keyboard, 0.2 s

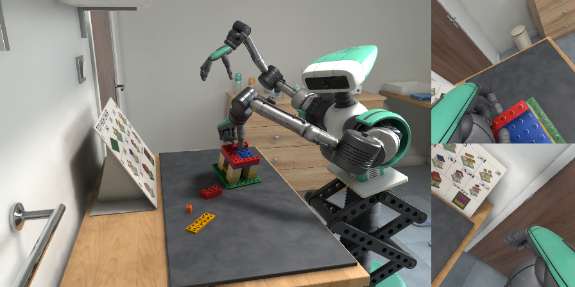R 8 202 1455, 0 100 0, -98 0 -18, 96, tips 15 -12 123, 21 106 124, 4 106 125, -13 107 122, -28 104 102. L 67 387 1080, 7 100 7, 39 4 -92, 11, tips 16 -29 105, 19 -66 108, 7 -45 63, -10 -43 56, -22 -41 51. Base. Camera 513, 0 32 95, 100 1 0

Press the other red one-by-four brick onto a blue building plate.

L> a19 f4 s51 k1 q6 x1 middle 0 0 1 ring 0 -1 1
